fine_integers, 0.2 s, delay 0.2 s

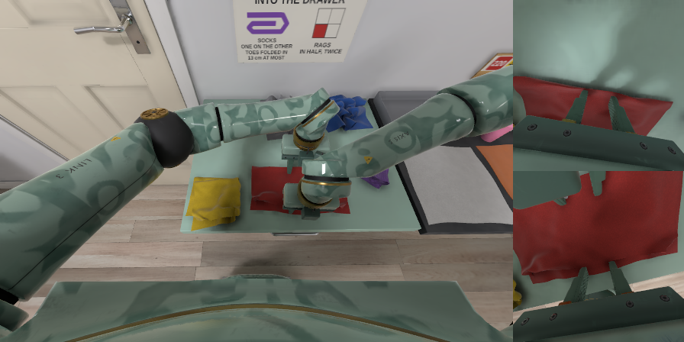R 335 -116 778, 7 0 -100, -6 -100 0, 38. L 454 -122 780, -8 -1 -100, -6 -100 2, 39. Base. Head 0 60. Camera 169 0 1271, 50 0 -87, 0 -100 0
33454,-11583,77761,-31376,881,-1085,3817,45385,-12206,77955,31241,-948,-1169,3891,0,0,0,-13,10518

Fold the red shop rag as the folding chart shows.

33443,-11582,77189,-31368,872,-1096,3817,45371,-12182,77261,31237,-944,-1163,3591,-1,14,0,-13,10532
